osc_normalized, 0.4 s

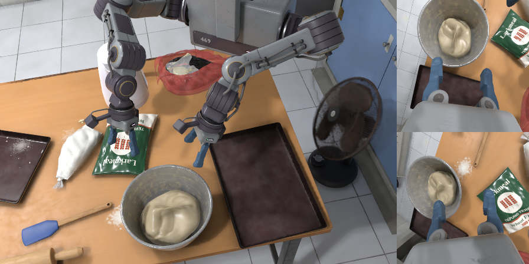R 533 -119 221, 41 7 -91, -17 -97 -16, 72. L 485 68 242, 37 -29 -88, -74 -66 -10, 72. Base. Camera 991 374 1108, -52 -30 -80, -43 90 -6

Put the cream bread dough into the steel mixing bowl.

done
